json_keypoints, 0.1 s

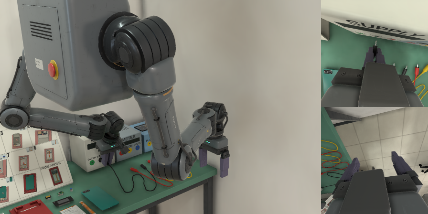R 463 -22 114, 0 0 -100, 0 -100 0, 94. L 263 397 52, 0 38 -93, 100 -1 0, 11. Base. Camera -435 -935 764, 57 76 -31, 80 -60 -4
{"right": {"points": [462.6, -22.1, 234.1, 462.5, 34.9, 114.1, 462.5, -79.1, 114.1]}, "left": {"points": [262.2, 352.1, 162.7, 278.2, 397.3, 51.6, 247.1, 397.6, 51.6]}, "base": [0.0, 0.0, 0.000]}

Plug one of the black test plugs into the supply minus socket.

{"right": {"points": [462.8, -21.9, 233.9, 462.8, 35.1, 113.9, 462.8, -78.9, 113.9]}, "left": {"points": [260.7, 360.9, 162.7, 271.5, 406.2, 51.6, 251.1, 406.4, 51.6]}, "base": [-0.1, 0.1, 0.000]}
